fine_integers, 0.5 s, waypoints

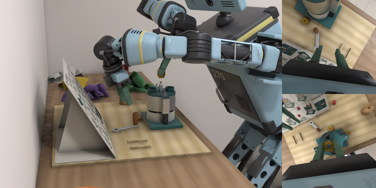R 416 21 218, 40 -15 -90, -36 -93 0, 30. L 594 124 144, -35 -3 -94, -11 99 1, 43. Base. Camera 1023 1486 536, -33 -91 -25, -94 34 -1
41605,2106,21754,29430,-5409,6575,3038,59433,12370,14424,1550,-27822,168,4253,0,0,0

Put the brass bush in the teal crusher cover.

41675,2095,20497,29395,-5604,6536,49,59452,12319,14401,1552,-27823,169,4253,17,14,5
